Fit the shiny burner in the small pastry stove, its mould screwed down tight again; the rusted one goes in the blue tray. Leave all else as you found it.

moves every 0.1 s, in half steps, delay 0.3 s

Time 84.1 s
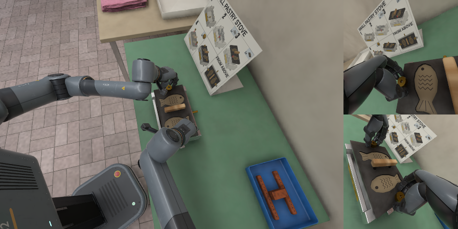C566 R509659295500600500567500574033t517522624i526571625m506572625r485572621e513592189 L497659350500600500433500426034t516478623i526428625m506428625r485428621e392636334

R502500499t500506500i499494500m500494500r500495500 L501500497t500495500i500505500m500506500r500505500
R502502499t500511500i499489500m500488500r501490500 L503500495t500489500i499511500m500512500r501511500
R501502497t500507499i500497499m500498499r501494500 Lt500494500i499506500m500505500r501506500
Rt501514496i499493498m500497498r500495500 Lt501494499i500502499m500501499r500505500
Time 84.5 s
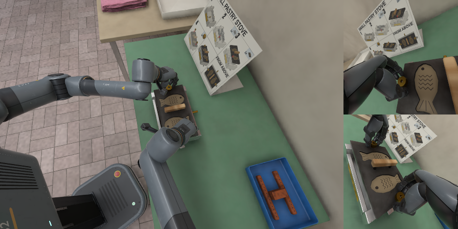C566 R509659295500600500567500574033t517522624i526571625m506572625r485572621e513592189 L497659350500600500433500426033t516478623i526428625m506428625r485428621e392636334

Rt502523492i499489496m500494497 L499502498t502485495i500506497m500503497
Rt502520493 L500502500501502502500t503477492i499512496m500506497
R503498501500504500500t502514496i499492498m500494498 L500500500501504502500t502485495i499509497m500505498
R503498501500510500500 L500498500500508500500t501487496i499509498
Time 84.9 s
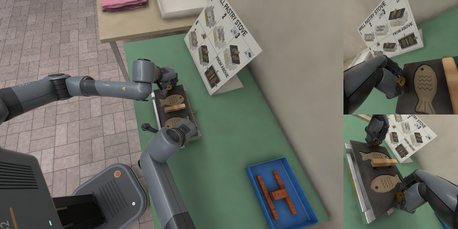C566 R509660295500600500567500574020t517529623i525565624m506567624r486563621e513593189 L497659349500600500433500426022t517472624i525433625m506434625r486436621e392636334

R503498501500518500500t502515495i499491497 L501498502500518500500t501485495i499510497m500506498
R502500499500526500500t502518494i499490497m500493498 L500498500500526500500t502482494i499512497
R502500499500530500500t503521492i499489496m500492497 L500498500499530498500t502479493i499513496m500506498
R502498499500532500500t503518494i499491497m500493497 L502498499499532498500
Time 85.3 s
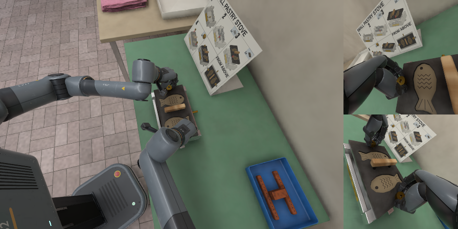C566 R509660295500600500571500571020t517530623i525565624m506567624r486562621e513593190 L497660349500600500429500429020t517470623i525433624m506434624r486437621e391636334

R503500497499532498500t504520493i499490497m500491497 L502498499500532500500t500481494m500507498r500502500
R503500497499530498500t504521493 L500500500500528500500t500479493i499514496
R503500497500522500500 L500500500500522500500t500478492m500507498
R503500497500514500500 L500498500500514500500
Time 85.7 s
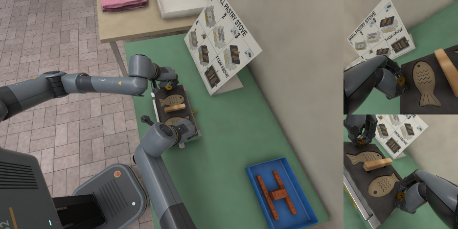C566 R508660295500600500584500554018t516531623i525564624m506568624r486562621e513596195 L497660349500600500415500447019t518470623i525434624m506435624r486438621e388634336

R505500494500508500500 L501498497
R503500495 L502500499500502500500
hold
hold
